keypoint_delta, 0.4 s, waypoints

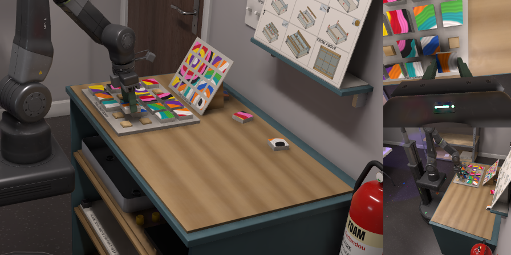R -131 828 1773, 16 98 7, 43 -1 -90, 49. Base. Camera 905, 3 45 89, 100 -7 0

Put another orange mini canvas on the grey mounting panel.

R460508526500500491496500509
